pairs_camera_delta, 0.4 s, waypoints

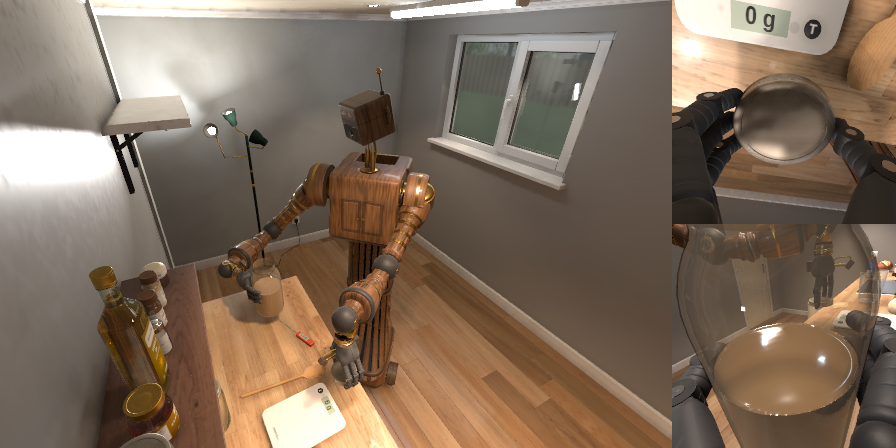R -273 255 1310, 87 25 -44, -50 43 -75, 107, tips 0 -62 145, 23 63 147, 0 63 147, -23 63 147. L 27 482 1064, 1 87 50, -55 -41 73, 82, tips 0 50 145, 23 -44 147, 0 -49 146, -23 -43 147. Camera 1034, -1 -87 -50

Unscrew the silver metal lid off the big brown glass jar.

R: position x=-40 y=-15 z=+57 rotation rx=-1.4 ry=+1.9 rz=+2.0 grip=-15 thumb thumb_x=+0 thumb_y=+38 thumb_z=+0 index index_x=+0 index_y=-23 index_z=+2 middle middle_x=+0 middle_y=-23 middle_z=+2 ring ring_x=+0 ring_y=-23 ring_z=+2 | L: position x=+5 y=+47 z=+29 rotation rx=+0.0 ry=+2.1 rz=+1.6 grip=-14 thumb thumb_x=+0 thumb_y=-39 thumb_z=-8 index index_x=+0 index_y=+21 index_z=-3 middle middle_x=+0 middle_y=+24 middle_z=-2 ring ring_x=+0 ring_y=+21 ring_z=-3
